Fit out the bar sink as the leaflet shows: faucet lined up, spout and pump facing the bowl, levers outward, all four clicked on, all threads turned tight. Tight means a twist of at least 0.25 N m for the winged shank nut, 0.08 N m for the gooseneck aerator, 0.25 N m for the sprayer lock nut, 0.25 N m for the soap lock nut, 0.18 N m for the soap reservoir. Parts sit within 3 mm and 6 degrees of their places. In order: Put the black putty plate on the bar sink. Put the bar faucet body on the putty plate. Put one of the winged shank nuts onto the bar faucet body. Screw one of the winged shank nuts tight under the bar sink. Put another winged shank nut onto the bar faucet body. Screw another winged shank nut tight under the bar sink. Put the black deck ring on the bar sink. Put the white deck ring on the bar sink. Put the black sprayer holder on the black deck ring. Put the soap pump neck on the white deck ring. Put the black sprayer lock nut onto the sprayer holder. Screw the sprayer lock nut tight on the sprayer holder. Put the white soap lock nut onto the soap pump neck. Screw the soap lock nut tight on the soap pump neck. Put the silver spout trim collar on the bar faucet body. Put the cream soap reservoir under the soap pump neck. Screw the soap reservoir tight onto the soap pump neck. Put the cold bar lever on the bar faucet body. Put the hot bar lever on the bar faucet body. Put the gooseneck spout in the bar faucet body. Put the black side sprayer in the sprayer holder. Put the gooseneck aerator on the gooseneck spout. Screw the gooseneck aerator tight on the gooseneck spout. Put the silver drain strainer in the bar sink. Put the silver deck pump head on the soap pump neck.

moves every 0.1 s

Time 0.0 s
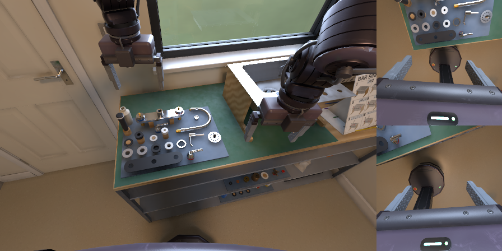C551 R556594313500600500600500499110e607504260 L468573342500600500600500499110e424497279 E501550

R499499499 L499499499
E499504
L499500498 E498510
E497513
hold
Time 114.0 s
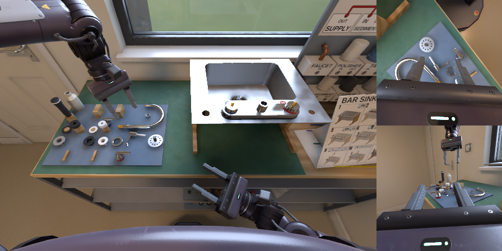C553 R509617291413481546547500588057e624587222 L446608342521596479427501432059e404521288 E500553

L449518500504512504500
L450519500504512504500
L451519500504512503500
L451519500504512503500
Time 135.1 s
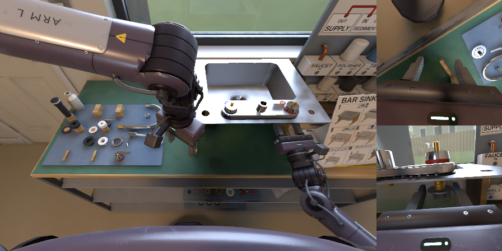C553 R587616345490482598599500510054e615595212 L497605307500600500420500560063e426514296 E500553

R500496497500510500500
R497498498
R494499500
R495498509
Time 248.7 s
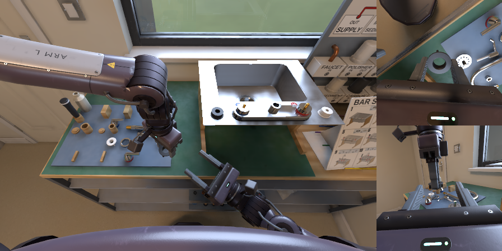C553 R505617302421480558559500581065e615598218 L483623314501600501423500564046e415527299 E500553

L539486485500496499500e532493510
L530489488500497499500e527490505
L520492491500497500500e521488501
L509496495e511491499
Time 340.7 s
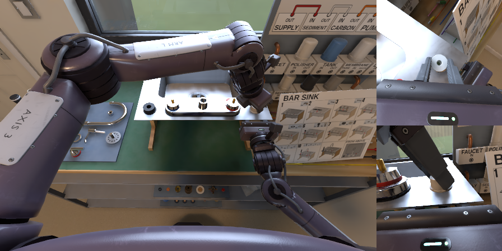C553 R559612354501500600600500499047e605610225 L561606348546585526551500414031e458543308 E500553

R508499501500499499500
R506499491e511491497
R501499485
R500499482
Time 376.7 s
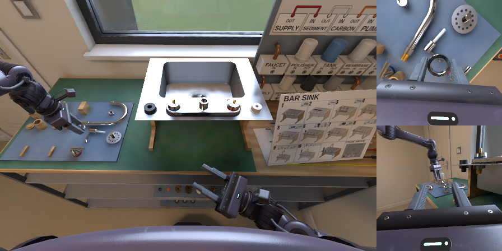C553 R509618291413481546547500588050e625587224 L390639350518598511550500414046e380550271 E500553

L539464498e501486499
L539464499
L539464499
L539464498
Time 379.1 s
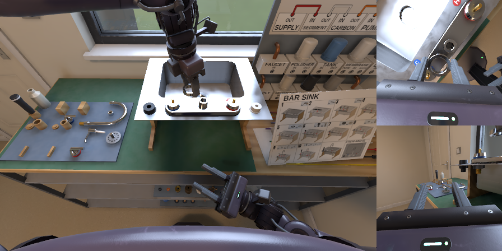C553 R509617291413481546547500588050e624586224 L507587348517598510550500414046e431513297 E500553

L535505498
L524508498
L512509498
L503508499
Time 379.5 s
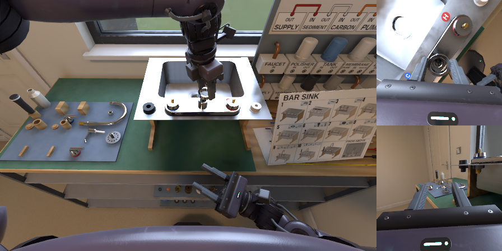C553 R508617291413481546547500588050e624586224 L516591348517598510550500414046e441515299 E500553

L500504499
hold
hold
hold
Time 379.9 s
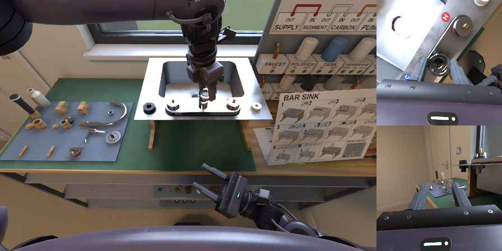C553 R508617291413481546547500588050e624586224 L517591348518598510550500414046e441515300 E500553

hold
L498499499
L496499499
L496500499500499500500
hold
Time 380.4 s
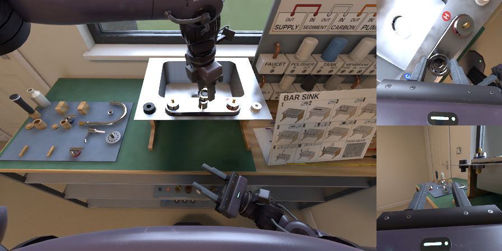C553 R508617291413481546547500588050e624586224 L516591348518598510550500414046e441515300 E500553

hold
L498501498
L497504498500501500500
L497507498
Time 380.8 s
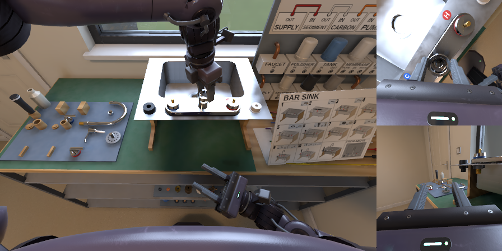C553 R508617291413481546547500588050e624586224 L516593348517598510551500414046e440516300 E500553

L497508498
L498507498
L499506498
L499505498
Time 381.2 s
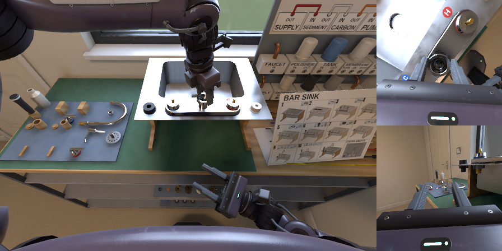C553 R508617291413481546547500588050e624586224 L515596347517598510550500414046e440518301 E500553

L498503498
L498501499
hold
hold
hold
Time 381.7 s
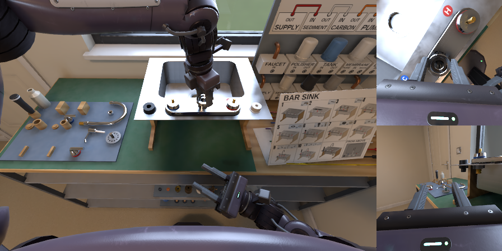C553 R508617291413481546547500588050e624586224 L515597347517598510550500414046e439518301 E500553

L499503498
L499507498
L499509499
L498510499
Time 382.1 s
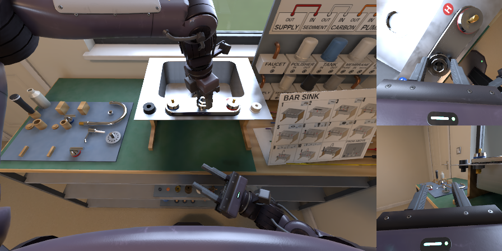C553 R508617291413481546547500588050e624586224 L515601347517598510550500414046e439520302 E500553

L498508499
L499504499500500500513
L499501498
hold
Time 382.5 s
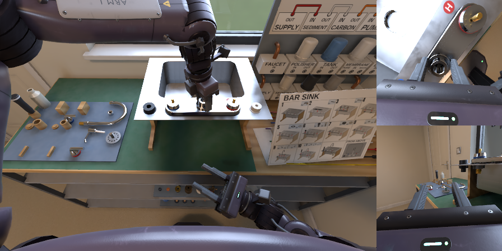C553 R508617291413481546547500588050e624586224 L515603347517598510550500414046e439521303 E500553

hold
hold
hold
L499498499
L499493499
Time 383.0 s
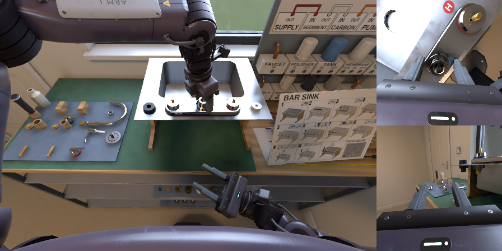C553 R508617291413481546547500588050e624586224 L515602347517598510550500414059e439521303 E500553

L499486499e504491496
L499479499
L499476498
L499478499
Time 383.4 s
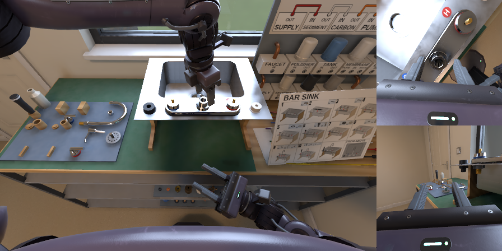C553 R508617291413481546547500588050e624586224 L515593347517598510550500414059e440516300 E500553

L499484499
L499492499
L499497499
hold
hold
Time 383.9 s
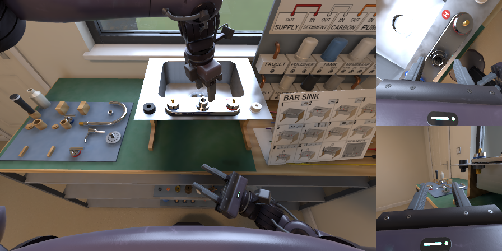C553 R508617291413481546547500588050e624586224 L515590347517598510550500414059e440515299 E500553

L490499503500498500484
L480499507500496500500
L468500512500494500500
L459500515500492500500
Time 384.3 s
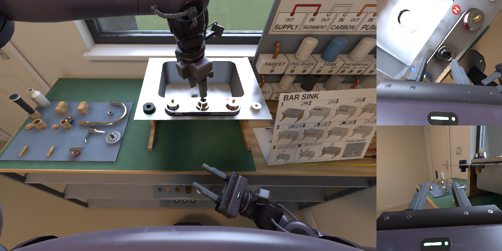C553 R508617291413481546547500588050e624586224 L507590351516598511555500417043e435515299 E500553

L454499517500490500500e476500496
L451499519500490500500e476500494
L450499519500490500500e477502494
L450500519500489500500e479504495
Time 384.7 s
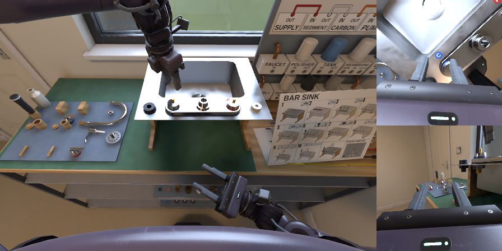C553 R509617291413481546547500588050e624586224 L489590358515598513566500425043e424516296 E500553

L451499520501489500500e482504495
L450501520501489500500e484504496
L451505519500489500500
L454510518500490500500
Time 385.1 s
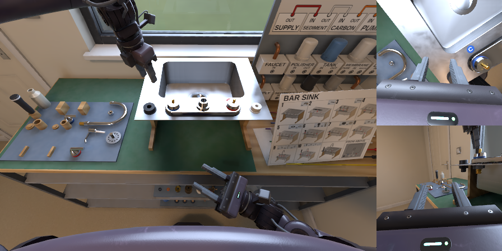C553 R509617291413481546547500588050e624586224 L465591369513598516579500438043e416518294 E500553

L457518516500490500500
L459524516501489500500
L461530515501489501500
L461532515501490501500
